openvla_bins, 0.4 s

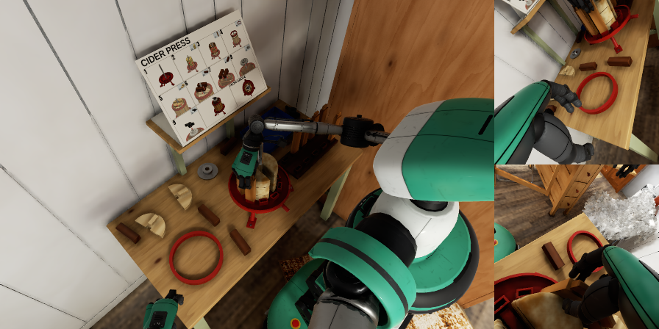R 11 57 1115, 7 53 84, -44 78 -45, 31, tips 15 23 125, 24 70 126, 6 70 125, -10 41 61, -22 40 55. L -193 412 829, 1 50 86, -3 86 -50, 58, tips 15 -10 124, 24 -83 125, 6 -83 125, -10 -40 66, -21 -39 60. Base. Camera 1168, -1 -60 -80

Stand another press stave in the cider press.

128 124 123 128 128 128 82 128 128 128 128 128 128 128 128 128 128 128 129 128 128 129 128 128 128 128 128 128 154 128 128 128 128 128 128 128 128 128 128 128 128 128 128 128 128 128 128
